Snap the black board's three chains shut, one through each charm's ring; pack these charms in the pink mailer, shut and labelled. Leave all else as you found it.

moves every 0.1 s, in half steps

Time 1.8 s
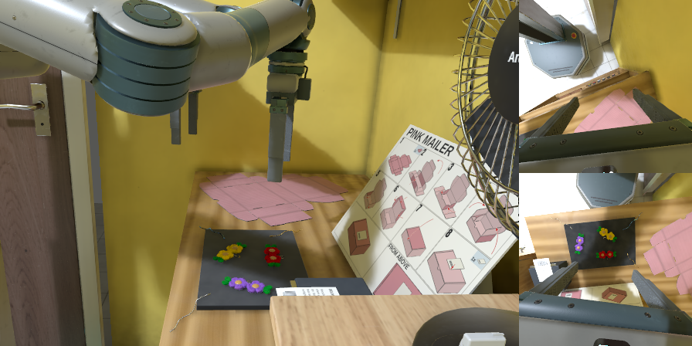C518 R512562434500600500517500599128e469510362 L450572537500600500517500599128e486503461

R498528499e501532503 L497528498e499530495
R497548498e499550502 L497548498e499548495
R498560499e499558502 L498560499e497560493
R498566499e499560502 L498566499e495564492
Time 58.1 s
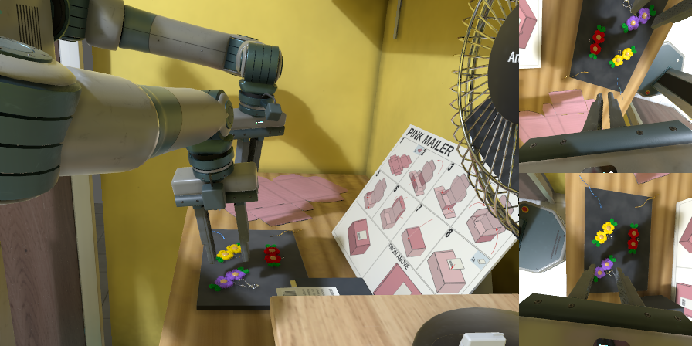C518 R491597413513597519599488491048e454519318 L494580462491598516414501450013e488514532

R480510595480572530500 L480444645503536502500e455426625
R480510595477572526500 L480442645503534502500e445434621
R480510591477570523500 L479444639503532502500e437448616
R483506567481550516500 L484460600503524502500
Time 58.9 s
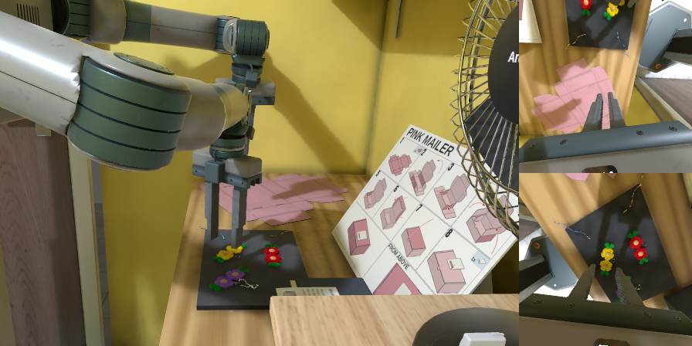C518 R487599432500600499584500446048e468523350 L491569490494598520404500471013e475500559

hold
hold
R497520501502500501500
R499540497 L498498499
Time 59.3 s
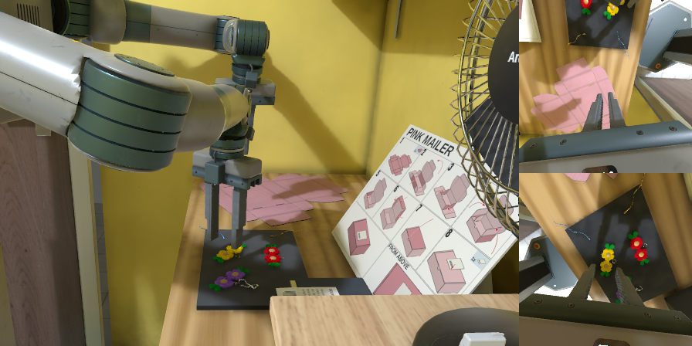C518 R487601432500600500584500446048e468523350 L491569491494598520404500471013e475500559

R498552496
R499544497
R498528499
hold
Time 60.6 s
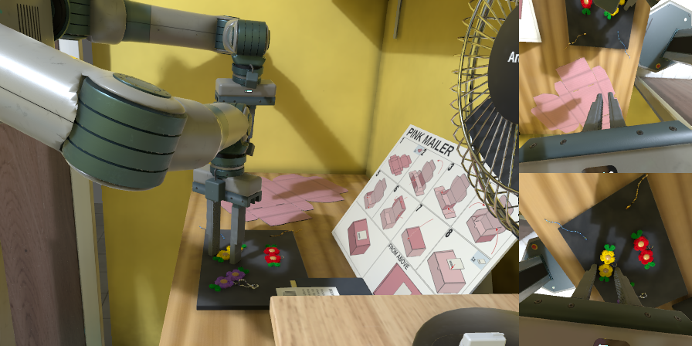C518 R487607432500600500584501446042e467528350 L491569491494598520404500471013e475500559

hold
R497498501500500500497
hold
R498494499500500500497
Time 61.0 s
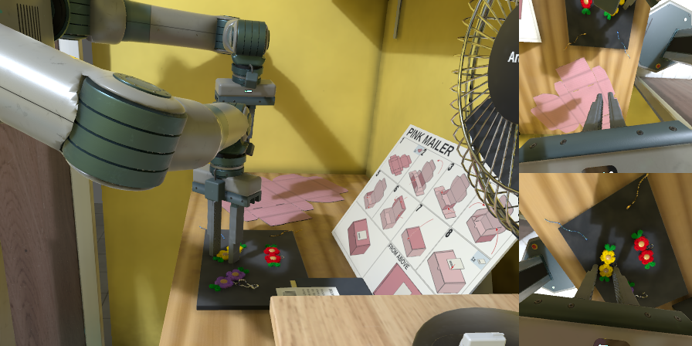C518 R487607432500600500584500446036e467528351 L491569491494598520404500471013e475500559

R498476499
R499456495499498497497 L499502495
R501444479499492483500 L497518477497500501500
R503444457495486466500 L498540454497498501500
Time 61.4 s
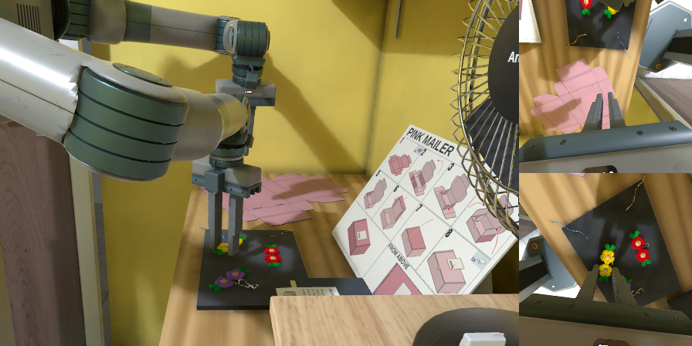C518 R487602431502600500585498447031e467525349 L491570490494598520404500471013e476501559

R506448440491480453500 L494558433496498502500
R509454431488476446497 L491570422
R517454430483476443496 L489578418
R519452434480476444509 L484584418
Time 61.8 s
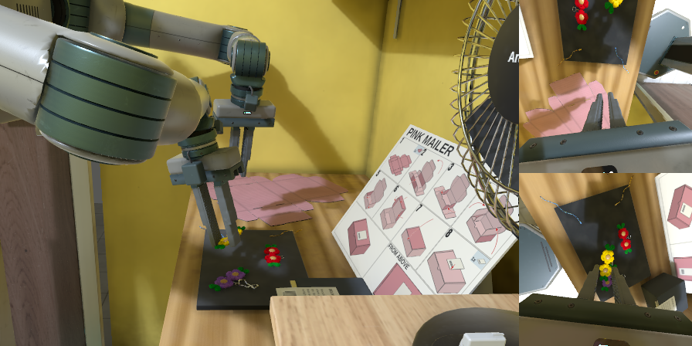C518 R489594421532595496586470459029e466518340 L490581478492598519404498470013e481508549

R520450440476480443497 L484584418
R519454446473484444509e507474504 L483582420498502499500
R513468459469488444500e523470542 L484570427
R509486470469492444509e536468580 L483556436501502498500e517536433
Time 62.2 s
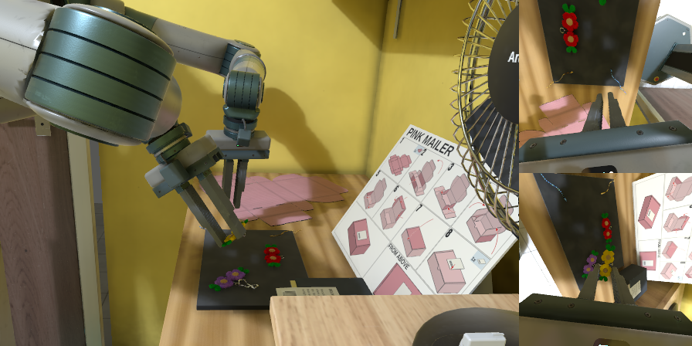C518 R493587411561578488574438475028e467513340 L487595465492598519404498471013e485518536

R508502479472494443500e537478604 L483542447
R506514483478496444500e531494610 L483534455502500497500
R503512488486498461500e519502580 L486522468
Re510500546
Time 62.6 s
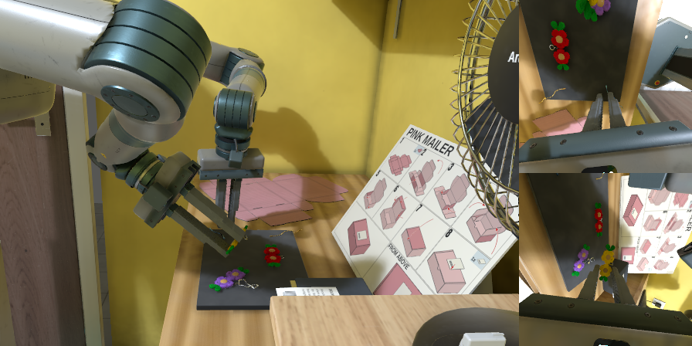C518 R494588408581556481554417487028e472511356 L485601457493598520404499471013e487523527

R500500496497500493500
hold
hold
L498498499
hold
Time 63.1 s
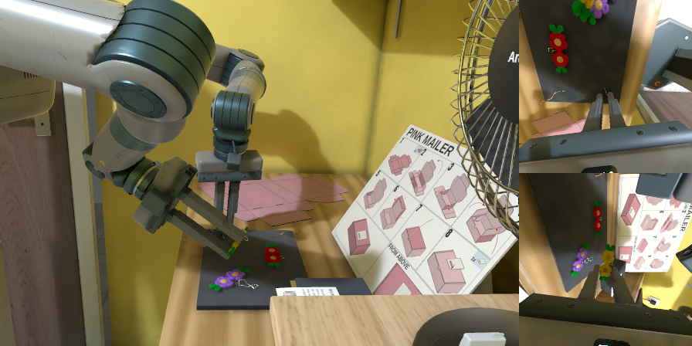C518 R494589408584551480549414489028e473511359 L485602456494598520404500471013e487523526

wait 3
R497498498
R497498498501500498500 L497498498
hold
hold
L498498499
hold
hold
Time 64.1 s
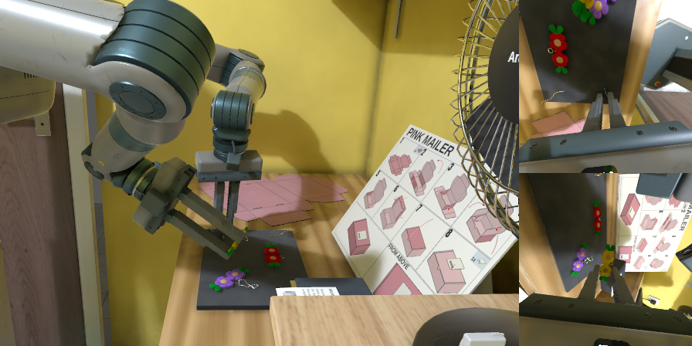C518 R494589408584550480549414488028e473511358 L485602456494598520404500471013e487523526

L498510499500496500500
L496522500500492500500
L496528500
L496524500
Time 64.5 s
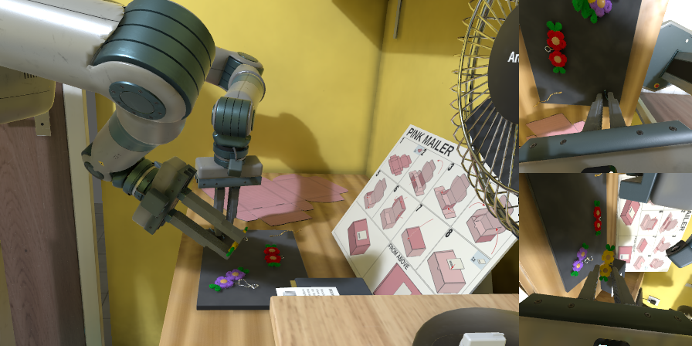C518 R494589408584550480549414488028e473511358 L484606456493598520405500468013e487525526

hold
hold
L498500499
hold
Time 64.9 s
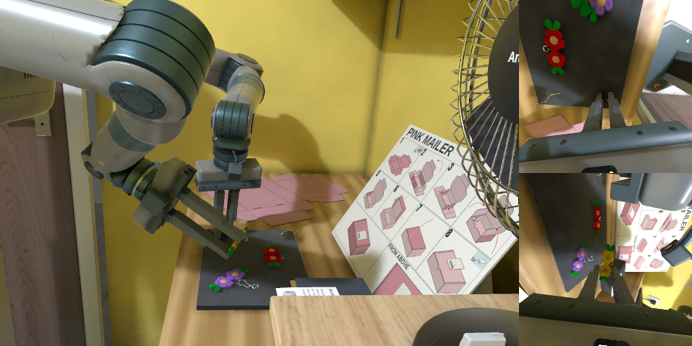C518 R494589408584550480549413488028e473511358 L484607456493598520405500468013e486526526

hold
hold
hold
hold
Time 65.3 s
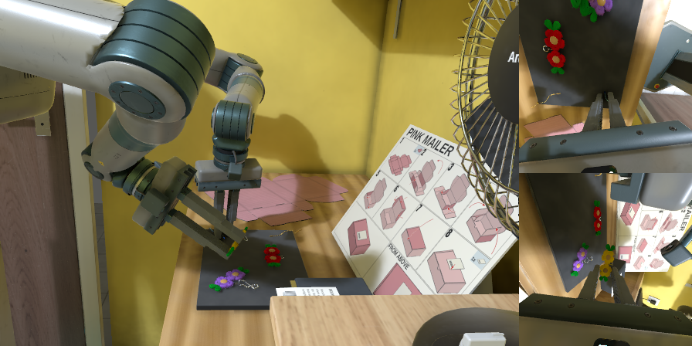C518 R494589408584550480549414488028e473511358 L484607456493598520405500468013e486526526

L498500499500500500487
hold
hold
hold
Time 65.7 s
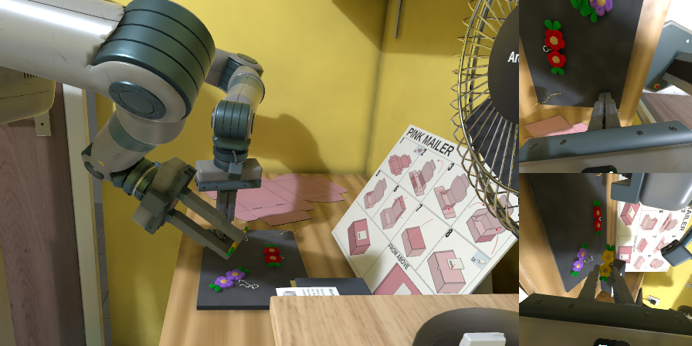C518 R494589408584550480549414488028e473511358 L484607456493598519405500468002e487526526

hold
hold
hold
hold
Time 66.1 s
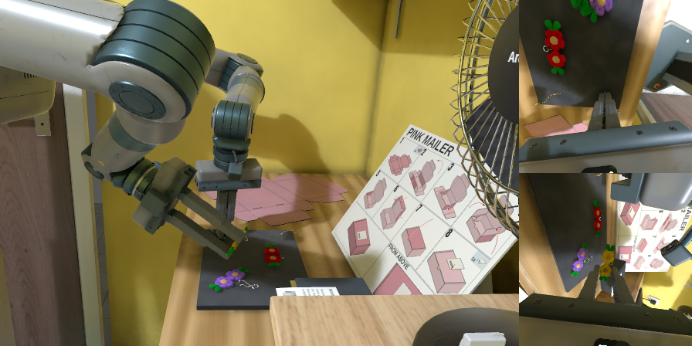C518 R494589408584550480549414488028e473511358 L484607456493598519405500468002e487526526

L498498499
L497488501
L495476504
L486462515
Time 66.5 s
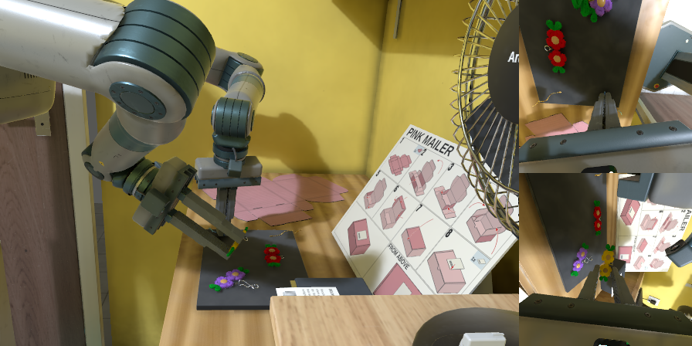C518 R494589408584550480549414488028e473511358 L484606456493598519405500468002e487525526

R497498498 L475454529
L468450541
L465450546
L464448548
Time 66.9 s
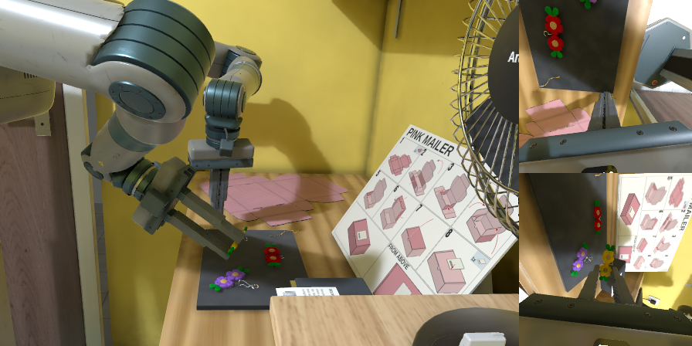C518 R494589408584550480549413488028e473511358 L479597463494598519405500468002e486521533

L466446545
L472438534
L480430521
L489422510
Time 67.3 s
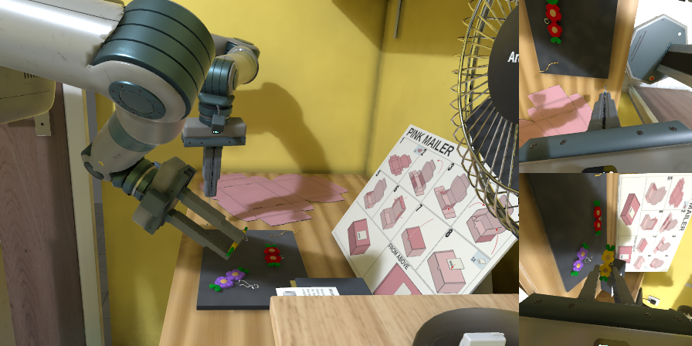C518 R494589408584550480549413488028e473511358 L475588468494598519405500468002e484516540

R499498502 L497420501502496501500
R501498514499502506500 L510436492495476504500e502462513
R505498531498502511500e509478531 L524456484486452508500e490476529
R506500541497502512500e512466549 L536472480479432511500
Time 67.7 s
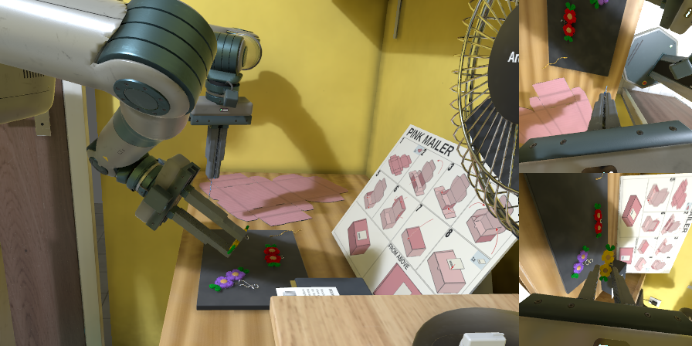C518 R495589410582553479552415489028e473510360 L478576467488598514412496453002e484509542

R507502546497502512500e511470551 L541478478477422514500
R505506545e507486546 L542480477480420518500
R504510540 L542480474483420520500
R502514536 L543480472487422525500
